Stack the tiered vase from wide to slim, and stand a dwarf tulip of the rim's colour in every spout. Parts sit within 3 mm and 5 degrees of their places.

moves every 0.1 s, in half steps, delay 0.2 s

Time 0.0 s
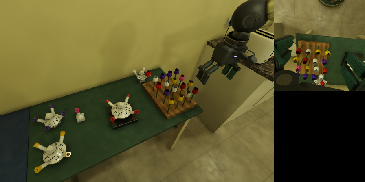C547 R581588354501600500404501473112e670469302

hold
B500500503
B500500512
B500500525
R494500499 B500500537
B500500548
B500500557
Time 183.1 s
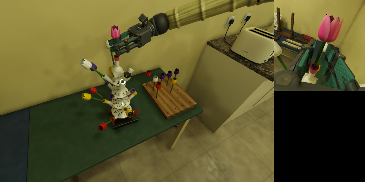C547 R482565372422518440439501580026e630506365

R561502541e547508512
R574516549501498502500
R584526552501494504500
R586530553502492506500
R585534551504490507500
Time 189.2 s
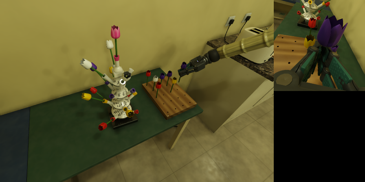C547 R578638426414545474472502596005e686532371

R479448408497506478500
R468454410499506477500
R458458410500508476500
R452460412503508476500
R449462414504506478500
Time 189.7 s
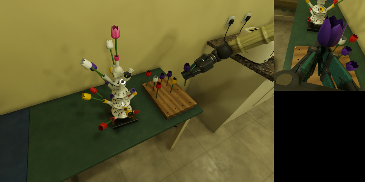C547 R574624401423560479480508598005e689506362

R444466417507504481500
R438470419510504483500
R433474422513504487500
R428476426515504490500
R423478429517504493500
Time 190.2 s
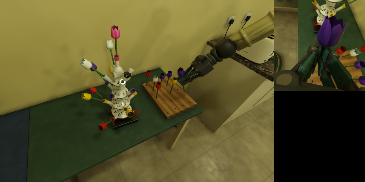C547 R560615378435575488488505599005e671481352

R420478431521504495500
R419480434523504499500
R417482438524504503500
R413484443526502509500e455522516
R412486448527502511500e452532523
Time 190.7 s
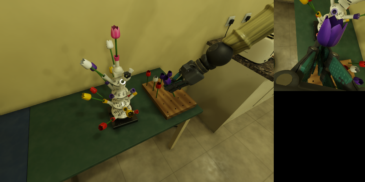C547 R538609359439579504492488599005e651470345

R409488451529504514500e443540526
R405488453530504516500e428544522
R403486457530504519500e419546516
R402488462530504519500
R399488469528504520500
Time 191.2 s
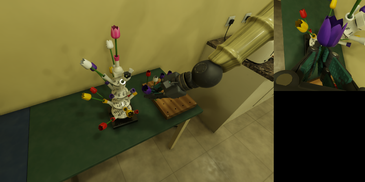C547 R514605344433569526497463593005e633477349

R396488474526504521500
R394488482523504520500
R396486489521504517500e405532477
R405484499514502510500e423518472
R418486507e447510475
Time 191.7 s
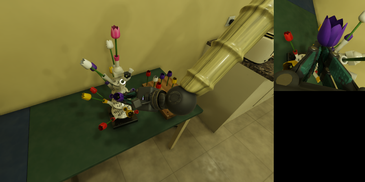C547 R486602335424548544509442581005e606488347

R440486514
R461488514
R481492511
hold
R502500503
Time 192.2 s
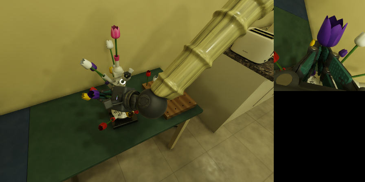C547 R466599336423543547513437577005e592490341

hold
hold
hold
R500506507499502498500
R502514513
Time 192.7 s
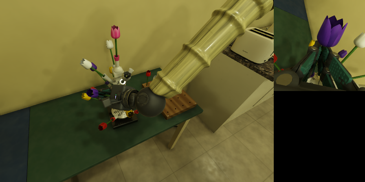C547 R466599337423542547513437577005e592490341

R505518514
R507518514
R507520517
R507524517
R509528520
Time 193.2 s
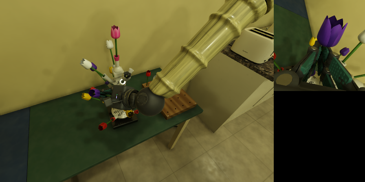C547 R467603341423543548513438577005e593494344

R510528522
R508524519
R506518513
R504510507
R502504503500500500520
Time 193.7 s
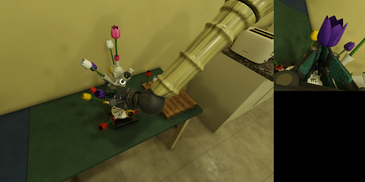C547 R469609346423543547513438577005e594499348

R501502502
hold
hold
hold
hold
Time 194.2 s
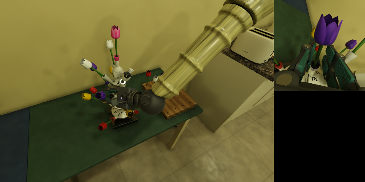C547 R470611347423543548513438577026e594501349

R508494494
R520488487
R533480478e515472494
R546476471
R565472471498500497500
R584474474494498492500
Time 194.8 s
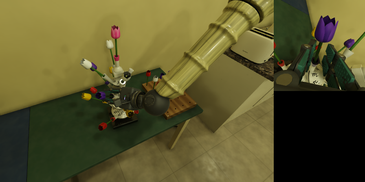C547 R474609344423543547513438577026e597497348

R599484489488492486500
R606494503484490480500e599442500
R607504515480488475500e599436489
R604510521477486472500
R602514530474488472500
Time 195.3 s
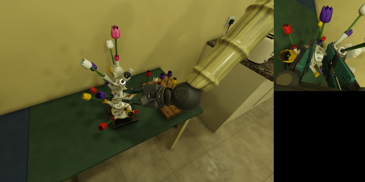C547 R497603340426554541503443582026e616484349

R602516537474488472500
R602518540473488475500
R598520542472490476500
R595524547473492477500
R591526552475494481500
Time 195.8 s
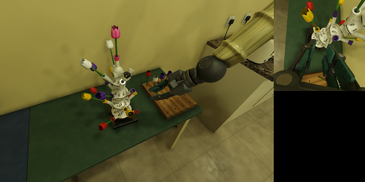C547 R528608350439578515480467592026e640468342

R590528555474496486500
R590530558474496491500e519508511
R588534562477498494500e532524526
R581536563479498497500e545536537
R578536565479500502500
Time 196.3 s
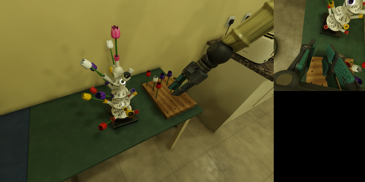C547 R553615364449586492472493596026e647467342

R573538569481502508500
R568540572483502514500
R563542576483502518500
R555546578486502522500
R545548581488504525500
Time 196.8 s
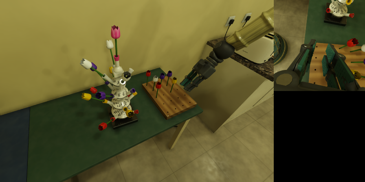C547 R572624381445580478472507596026e662481353

R536550585491504530500
R528550587492504532500
R517554590494504533500e526620538
R504554592497502536500e478608539
R487554588497502536500e441600538
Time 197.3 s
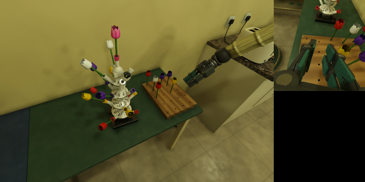C547 R584638404426561471472512595026e683511366

R474552583499504534500e421604537
R463550578500504532500e408608531
R458546574501502531500e401608521
R459538557501502523500e431600513
R463526537501502516500e466576504
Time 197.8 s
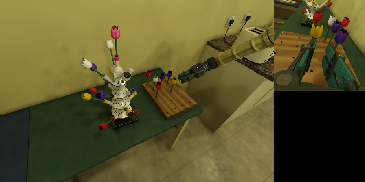C547 R581652428411534470470506595026e667540376

R478512517
hold
hold
hold
hold
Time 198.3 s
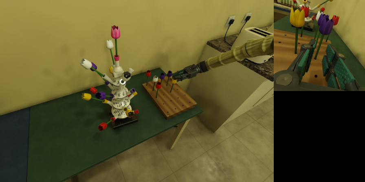C547 R575659438407523470470502595026e657557377

hold
hold
hold
R497498499
hold
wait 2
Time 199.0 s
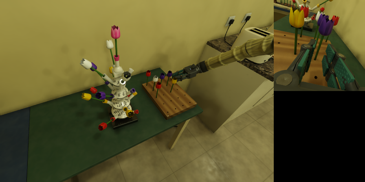C547 R574659438407523470470502595026e656557377

R481502493501502502500
R459508486
R447510483500500500500
R446512484
R459510486
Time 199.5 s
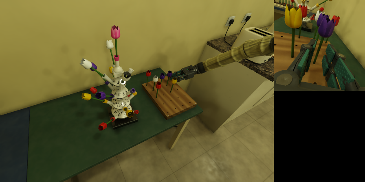C547 R568660436407522471471501596026e655558377

R474504491
R491500497
R496498498
R496498498500500500474
hold
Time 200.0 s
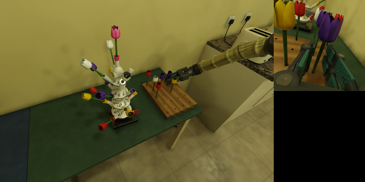C547 R561662434407522471471502596026e650559377

hold
hold
R502498499
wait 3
R500500500
R500498500
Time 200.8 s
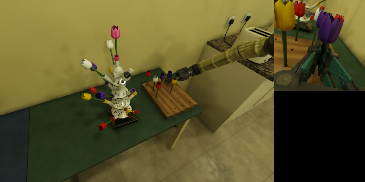C547 R560662433407522471470501596005e650559377

R500486500
R500470500
R501450497
R501434497501500497500
R498418501493496490500
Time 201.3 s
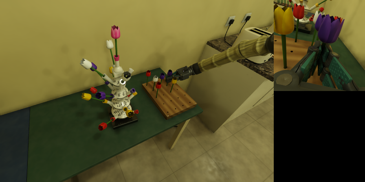C547 R560659434407522471471502596005e651557377

R493408504484494484500
R485402503480494482500
R479400497478494481500e468416485
R469404490476496482500
R454408483474500484500
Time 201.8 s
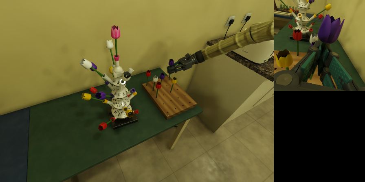C547 R559637434410528467469513594005e651537376

R442422474475504488500
R430430468477508494500
R421444462477510501500
R416454458478512507500
R413464457480516513500e487486495
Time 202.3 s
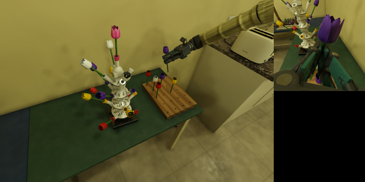C547 R546614429413531461474538589005e643518371

R412468456482518517500
R409472455485518520500
R410476457485518525500
R412480458487518528500
R413482460487518528500e491542511
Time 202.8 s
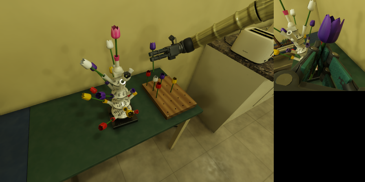C547 R522603417406514470481552583005e639515370

R418482461491516526500e482542510
R428486464493512522500e478540507
R446490474496508515500
R463494484498506511500
R483496492
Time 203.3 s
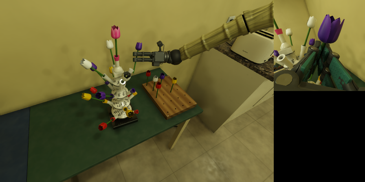C547 R499598406402489483480556580005e635525372

hold
R499498498
hold
R498500497
R498506494
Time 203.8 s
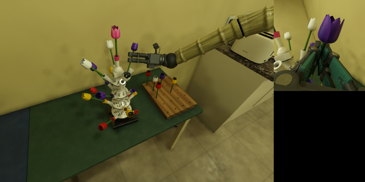C547 R494598404402484486479556580005e633528373

R498512489
R494516487
R493518486
R493522483
R491524480
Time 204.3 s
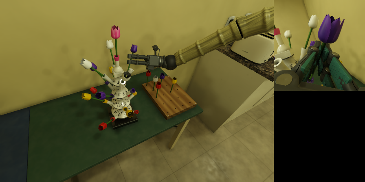C547 R493600402402484486479556580005e632530373

R490528478
R489530476
R491526480
R494516485
R496508491
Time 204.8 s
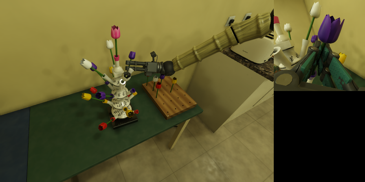C547 R491608396402484486479556580005e630535373

R498504494
hold
hold
R500500500
hold
